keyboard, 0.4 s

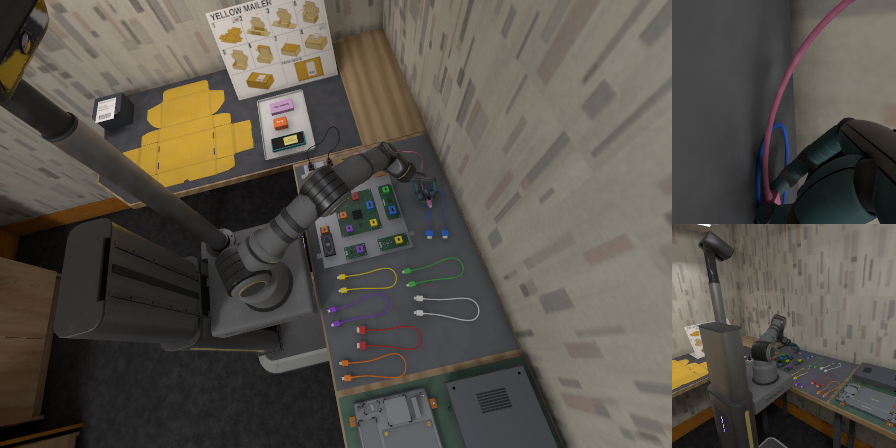R 184 891 452, 20 77 -61, 96 -2 29, 3, tips 12 29 105, 13 52 105, 6 37 62. Base. Camera 903, -11 91 39, 99 12 0

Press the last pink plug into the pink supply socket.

> r13 w1 e1 x3 thumb 0 0 1 index 0 1 0 middle 0 0 -5
